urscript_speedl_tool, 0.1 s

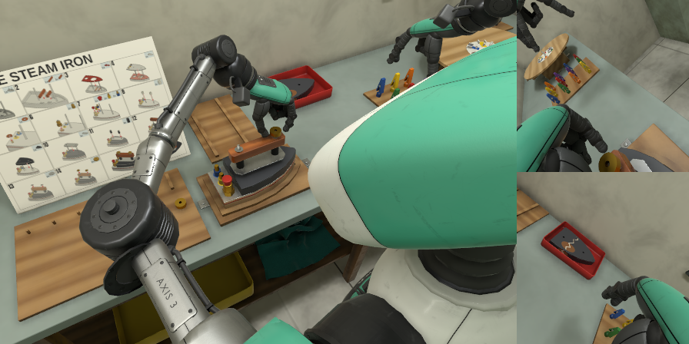R 322 413 653, 0 100 1, -45 -1 89, 96, tips 15 -12 123, 24 106 124, 6 106 125, -10 40 66, -21 39 59. L 28 503 573, 4 100 1, -95 4 -30, 19, tips 15 -23 124, 15 -71 126, 7 -43 73, -10 -41 63, -22 -39 57. Base. Camera 655, -1 75 67, 100 2 0

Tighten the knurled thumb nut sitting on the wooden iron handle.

speedl(in_tool([0.000, 0.000, 0.000, 0.00, 0.00, 0.00]), a=5) # right
rq_move(0) # right
set_thumb([0.000, 0.000, 0.000]) # right
set_index([0.000, 0.000, 0.000]) # right
set_middle([0.000, 0.000, 0.000]) # right
set_ring([0.000, 0.000, 0.000]) # right
set_little([0.000, 0.000, 0.000]) # right
speedl(in_tool([0.000, 0.000, 0.000, -0.02, -0.09, -1.78]), a=5) # left
rq_move(203) # left
set_thumb([0.000, 0.000, 0.000]) # left
set_index([0.000, 0.000, 0.000]) # left
set_middle([0.000, 0.000, 0.000]) # left
set_ring([0.000, -0.001, 0.010]) # left
set_little([-0.001, -0.001, 0.011]) # left
set_base([0.000, 0.000, 0.00])
